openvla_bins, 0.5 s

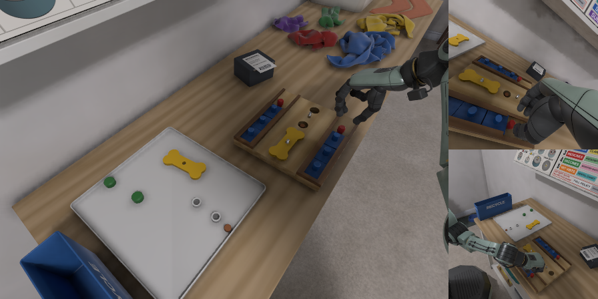R 355 -100 669, -2 63 77, -61 -62 49, 27, tips 20 33 149, 31 79 150, 8 79 150, -13 49 79. Base. Camera 573, -3 -63 -78

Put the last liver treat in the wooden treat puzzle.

128 127 127 128 128 128 61 128 126 128 128 132 129 128 125 126 128 128 128 128 128 128
